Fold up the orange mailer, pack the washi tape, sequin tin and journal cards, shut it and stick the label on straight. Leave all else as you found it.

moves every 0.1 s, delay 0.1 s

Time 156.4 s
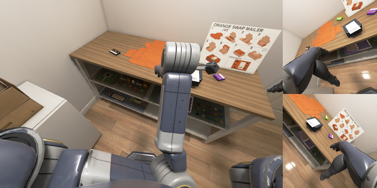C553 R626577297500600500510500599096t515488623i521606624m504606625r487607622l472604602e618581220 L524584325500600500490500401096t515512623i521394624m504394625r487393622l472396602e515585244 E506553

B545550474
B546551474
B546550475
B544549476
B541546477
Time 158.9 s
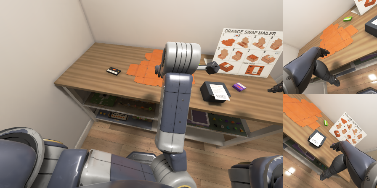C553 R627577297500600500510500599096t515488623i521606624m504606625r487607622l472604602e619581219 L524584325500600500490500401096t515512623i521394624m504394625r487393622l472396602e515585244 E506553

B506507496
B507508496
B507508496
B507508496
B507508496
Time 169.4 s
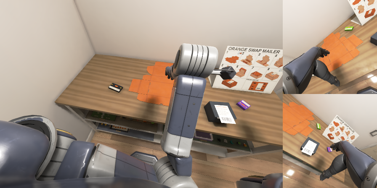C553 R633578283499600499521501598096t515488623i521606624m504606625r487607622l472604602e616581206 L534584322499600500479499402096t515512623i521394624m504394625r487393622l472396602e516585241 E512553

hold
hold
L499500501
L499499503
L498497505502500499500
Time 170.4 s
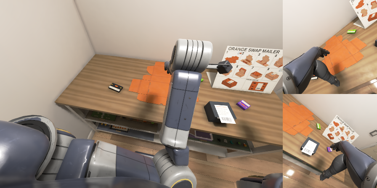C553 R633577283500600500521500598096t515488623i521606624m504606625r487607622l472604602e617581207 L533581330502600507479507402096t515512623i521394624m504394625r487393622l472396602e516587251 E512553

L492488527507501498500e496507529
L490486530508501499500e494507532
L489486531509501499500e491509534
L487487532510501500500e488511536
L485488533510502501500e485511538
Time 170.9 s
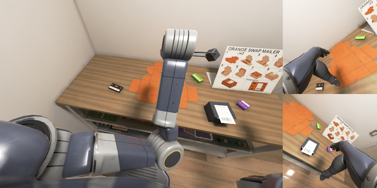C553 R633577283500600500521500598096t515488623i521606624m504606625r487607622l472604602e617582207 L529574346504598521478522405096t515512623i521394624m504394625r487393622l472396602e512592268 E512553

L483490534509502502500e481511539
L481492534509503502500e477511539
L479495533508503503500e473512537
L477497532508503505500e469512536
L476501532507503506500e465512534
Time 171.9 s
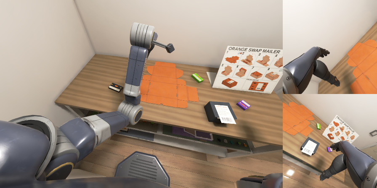C553 R633577283500600500521500598096t515488623i521606624m504606625r487607622l472604602e617581206 L505575382491590543461537416096t515512623i521394624m504394625r487393622l472396602e476604304 E512553

L464528518497504505500e453511510
L463532515496504504500e453511506
L462535511494503504500e454510502
L461537507493503503500e456509498
L462537503492503501500e459508494
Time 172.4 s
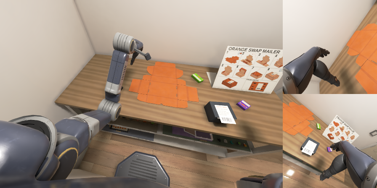C553 R633577283500600500521500598096t515488623i521606624m504606625r487607622l472604602e617581206 L485593391485592536452526416096t515512623i521394624m504394625r487393622l472396602e451610306 E512553

L463538500492502500500e461508491
L464537496492501499500e464507489
L466535493491501497500e467507487
L469534491491501496500e471506486
L471532490492500496500e474505485
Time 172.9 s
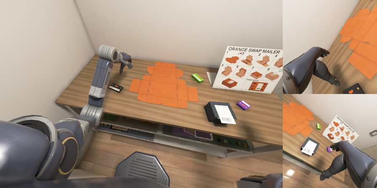C553 R633577283500600500521500598096t515488623i521606624m504606625r487607622l472604602e617581206 L467613389488597522450513415096t515512623i521394624m504394625r487393622l472396602e432614300 E512553

L474529489492500496500e477505485
L477526488493500496500e480504486
L480523487494500496500e483504486
L483520488495499496500e486503487
L486516489495499496500e489502489
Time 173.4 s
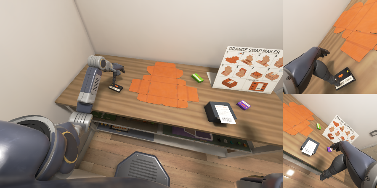C553 R633577283500600500521500598096t515488623i521606624m504606625r487607622l472604602e617581206 L455628383495599509450505413096t515512623i521394624m504394625r487393622l472396602e422616292 E512553

L488514490496499496500e491502491
L491511492497499497500e493502492
L493507494498500498500e495501495
L496504496498500498500e497500498
L497502498
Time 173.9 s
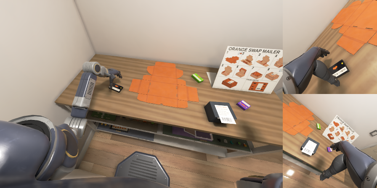C553 R633577283500600500521500598096t515488623i521606624m504606625r487607622l472604602e617581206 L450634378501600503452503412096t515512623i521394624m504394625r487393622l472396602e418617288 E512553

L499500499
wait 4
L499499499
hold
hold
L493511500501498500500t500496501i500505501m500505500r500505500l500503502
L488523502501497500500
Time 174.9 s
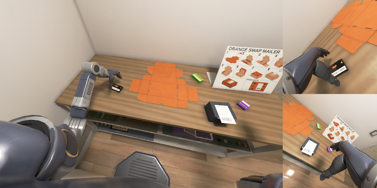C553 R633577283500600500521500598096t515488623i521606624m504606625r487607622l472604602e617581206 L449636378501600503453503412096t515511623i521396625m504395625r488394622l472396603e418618287 E512553

L491525501i500506501m500505500r500505500l500503502
L495520500500499500500t500495500i500504500m500505500r500505500l500504502
L498518499t500489502i500505501m500502500
L499516499t500497500i500501500m500503500l500502501
L500510499t500491501i500505500m500503500
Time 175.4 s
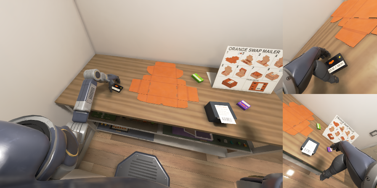C553 R633577283500600500521500598096t515488623i521606624m504606625r487607622l472604602e617581206 L446648379501600503455503411083t515501625i521404626m504401625r488402622l472402605e421621283 E512553

Lt500503499i500499499m500501500
hold
Lt500505499
Lt500497500i500505500m500504500r500504500l500502501
Lt500488500i500513500m500512500r500512500l501508503
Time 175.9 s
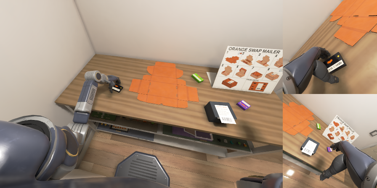C553 R633577283500600500521500598096t515488623i521606624m504606625r487607622l472604602e617581206 L446649379501600503455503411084t515503624i521404625m504403625r488403622l472402606e421621283 E512553

Lt500488500i500513500m500512500r500512500l501509503
Lt500489500i500513500m500512500r500512500l500509502
Lt500489500i500513500m500512500r500512500l500512501
Lt500489500i500512500m500512500r500512500l500513500
Lt500499500i500501500m500499500r500505500l500507500
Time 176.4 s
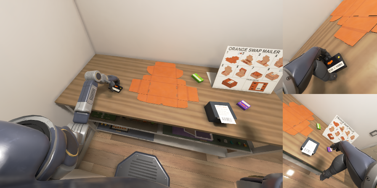C553 R633577283500600500521500598096t515488623i521606624m504606625r487607622l472604602e617581206 L446649379501600503455503411054t515491625i521422626m504422626r488422622l473420609e421621283 E512553

Lt500490499i500502499m500498499r500501500
Lt500482498i500504499m500499499
Lt500480498i500507499m500503499
L498498500t500481498i500511499m500506499l500502500
L494489502i500512499l500503500
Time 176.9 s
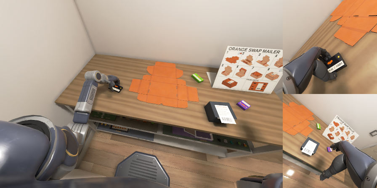C553 R633577283500600500521500598096t515488623i521606624m504606625r487607622l472604602e617581206 L446649379501600503455503411053t516488624i521420625m504420625r487420622l472422609e421621283 E512553

L487481505
L475484512
L462494518
L457499520
L457500520e485480515
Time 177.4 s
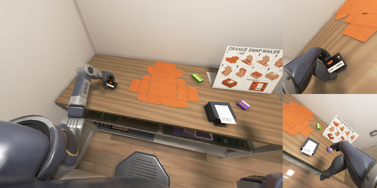C553 R633577283500600500521500598096t515488623i521606624m504606625r487607622l472604602e617581206 L431643386501600502455503411053t516489624i521421625m504420625r487420622l472425609e415615289 E512553

L463502518e487482514
L471505513e492487511
L484510507
L495513501
L500509499
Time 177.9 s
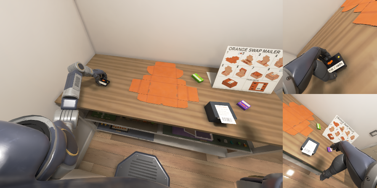C553 R633577283500600500521500598096t515488623i521606624m504606625r487607622l472604602e617581206 L419648393502600502455503411053t516489624i521421625m504420625r487420622l472425609e412609294 E512553

Lt499481498r501503499
hold
L500499499
Lt500486498i499508499m500504499r500502500
Lt500495500i500503500m500501500r500501500
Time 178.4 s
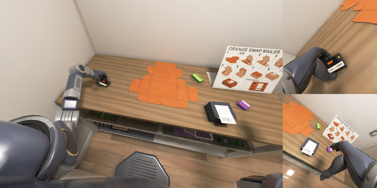C553 R633577283500600500521500598096t515488623i521606624m504606625r487607622l472604602e617581206 L419648393501600503455503411053t515489624i521421625m504420625r488420622l472425609e412609294 E512553

Lt500501500i500499500m500499500r500499500l500499500
Lt500502500i500498500m500498500r500498500l500497500
Lt500503500i500496500m500496500r500496500l500496500
Lt500504500i500496500m500495500r500495500l500495500
Lt500510500i500488500m500489500r500488500l500484498
Lt500511500i500486500m500487500r500486500l500483497
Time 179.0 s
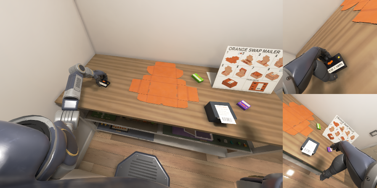C553 R633577283500600500521500598096t515488623i521606624m504606625r487607622l472604602e617581206 L419648393501600503455503411063t515494625i521416626m504415625r488415622l472419609e412609294 E512553

hold
Lm500495500l501496499
L500497499m500498500
L500481499l500499500
L499466499l500498499
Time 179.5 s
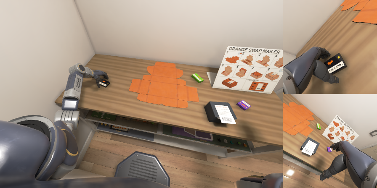C553 R633577283500600500521500598096t515488623i521606624m504606625r487607622l472604602e617581206 L419647392501600502455503411086t515504625i521403626m504403625r488402622l473404606e412609294 E512553

L499474499
L499491499
hold
hold
Li500499500
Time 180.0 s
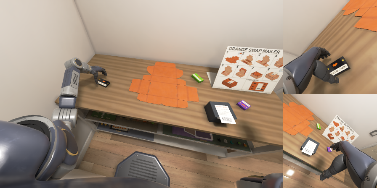C553 R633577283500600500521500598096t515488623i521606624m504606625r487607622l472604602e617581206 L419639393501600503455503411086t515504625i521403626m504403625r488402622l473403606e411607295 E512553

L500499499t500504499i500494498m500498499
Lt499514496i500483493m500489496r500494498l499496498
Lt499524490i500478489m500478491r500484494l498488493
Lt502527484i500474484m500476488r500473487l497479486
Lt500519486m500479488l498478483
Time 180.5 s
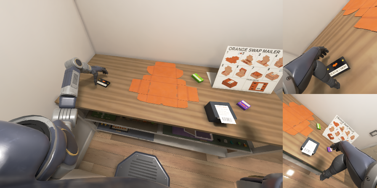C553 R633577283500600500521500598096t515488623i521606624m504606625r487607622l472604602e617581206 L419639393501600503455503411096t515526616i521380614m504383617r488386616l471393601e411607295 E512553

Lm500487491l498482483
Lt499506494r500492494
hold
Lt501500499
Rt500497499i500504498m500502499
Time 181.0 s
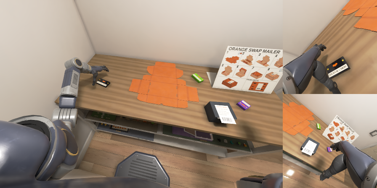C553 R633577283500600500521500598096t515488623i521606624m504606625r487607622l472604602e617581206 L419639393501600503455503411096t515536606i521370607m504370608r488370605l470376585e411607295 E512553

Rt499489495i500513494m500508496r500505498l500502499
Rt499482490i500519488m500515491r500509495l499507495
Rt502480486i500520486m500515489r500518488l498515488
Rt501486488i500513489m500515488r500518486l498516485
Rt502493493i500507493m500511491
Rt498498497r500507494
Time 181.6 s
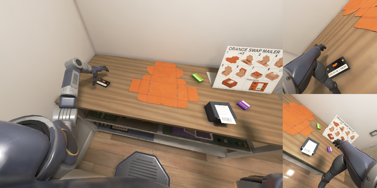C553 R633577283500600500521500598096t516465608i521628609m504626612r487626609l470619591e617581206 L419639393501600503455503411096t515536606i521370607m504370608r488370605l470376585e411607295 E512553

Rt499499499i500501498l500504496
R498502503t499503503i500494505m500495504r500496504l501495505 L502499499t500496504i500505504m500504504r500504504l501504505
R490512520499499500500t500511509i500487510m500487510r500488510l501488510 L516497500499499501500t500489509i500513510m500512510r500512510l502511511
R481523539498498500500t500512509i500488510m500488510r500488510l501489510 L532496501498498501500t500489509i500513510m500512510r500512510l502511511
R477528549497498500500t500511507i500487509m500488509r500487509l501489508 L539495502498498501500t500491507i500512509m500513509r500513509l501512509
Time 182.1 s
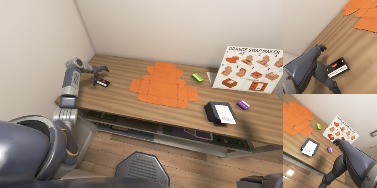C553 R631581289500600499520501598096t515470613i521621615m504622615r487622612l471613596e619583212 L424638393501600502456502410096t515530612i521378614m504377615r488377612l471384594e413608297 E512553

R477528550498498500500i500487508m500488508r500487508l501489507e505504532 L539495502497498501500t500494504i500512508m500513508r500513508l500511508
R477528549498498500500t500504502i500486507m500487506r500486506 L539495501497498501500t500495503i500513507m500512507r500513506l500509506
R476528548498498500500t500503502i500486504m500487503r500487503l500493504 L539494501498499501500t500496502i500515505m500512504r500512503l500509505
R476528549499497500500t500505503i500488502m500488501r500488501 L539494501498499501500t500495503i500514502m500512501r500512501l501508504e511494512
R477528549499498500500t500508504i500494500m500494500r500495500 L539494501497498501500t500492504i500507500m500511500r500506500e511492514
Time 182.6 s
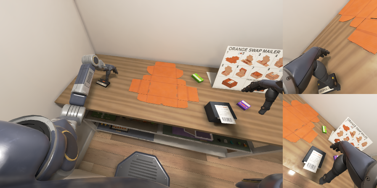C553 R618596317499600493516507599096t515481619i521600625m504603625r487602622l472599605e620586231 L445636394498600497459496409096t515520619i521400626m504396625r488397621l472400605e419607301 E512553

R477528549498498500500t500508504i500496500m500494500r500496500l500498501 L538494501497498501500t500492504i500504500m500505500r500506500l500501501
R477528549498498500500t500511503i500498500m500496500r500497500 L538495501498498501500t500488503m500504500l500501501
R477528549499498500500t500511502e491499541 L539494502498498501500t500489502m500502500
R476528549499498500500t500509501l500499501 L539494501497498501500t500491501
R477527549499498500500t500502500i500499500m500499500 L539494501497498501500t500496501i500501500m500501500
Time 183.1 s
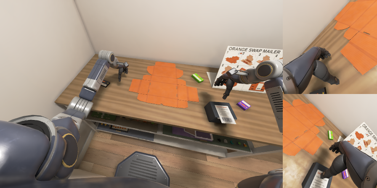C553 R606612344499599489511511599084t515496624i521594625m504595625r487595622l472597606e616586254 L467633394496600491462491408083t515504624i521406626m504406625r488405621l472404607e428603309 E512553

R477528549499498500500t500506501i500497500m500498500 L538495501498498501500t500491501i500505500m500503500
R477528549498498500500t500502500i500501500m500499500 L538495501498498501500t500498500i500499500m500500501
R478528548498498500500i500501500 L537496501498498501500i500498500m500499500
R483530538m500501500e474497534 L529506502498499500500
R489534525501499500500e479503522 L519519502
